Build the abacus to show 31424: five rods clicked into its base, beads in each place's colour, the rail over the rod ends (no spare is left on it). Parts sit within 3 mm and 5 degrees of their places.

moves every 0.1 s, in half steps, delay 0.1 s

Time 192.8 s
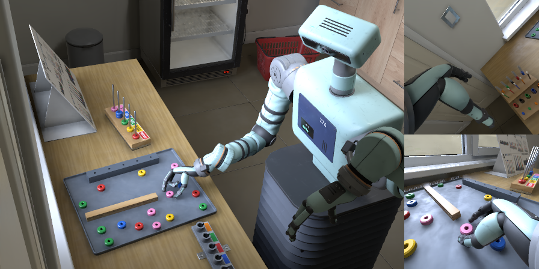C538 R493782528458570443420500559020t513517604i513562605m506537562e574771596 L567680407500600500592500539081t513510603i518411604m503410605e651674406

R501498502
hold
Rt500502500i500498500
Rt500508500i500492500
Rt500502500i500497500
Rt500505499i501494499m500500499
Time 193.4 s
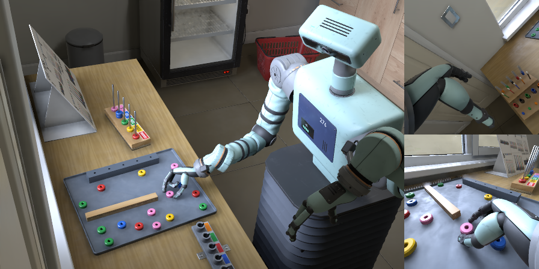C538 R493783528458571443420500559019t513517604i513561605m506537562e574771596 L567680407500600500592500539081t513510603i518411604m503410605e651674406

R500494500t500505499i501494498m500500497
R499476502
R496454507m500500497
R478438527500502500500t500505499m500500497e478498496
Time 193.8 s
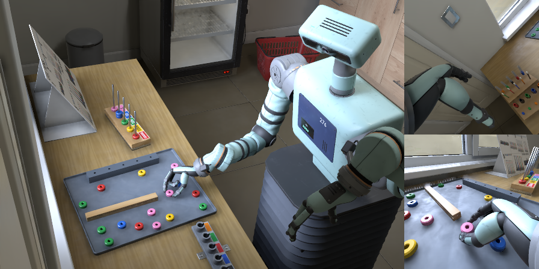C538 R493781528458570443419500559012t513521604i513556605m506537559e574771595 L567680407500600500592500539081t513510603i518411604m503410605e651674406

R457434548i500496500e463494506
R445438561m500500497e458490515
R441442568e454486522
R442446573500502500500e454484529
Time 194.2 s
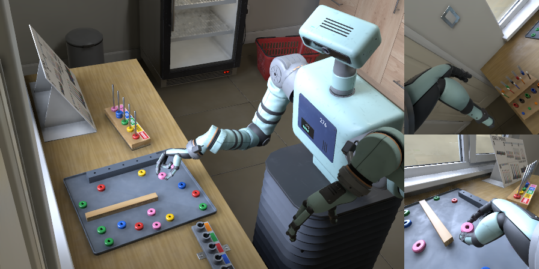C538 R484768536458571443420500560012t513522604i513557605m506537556e568770596 L567680407500600500592500539081t513510603i518411604m503410605e651674405

R443452577t501506499i501494498e455480533
R442458579499502502500e458476538
R442462581e461474543
R441466583500502500500m500501499e463470543
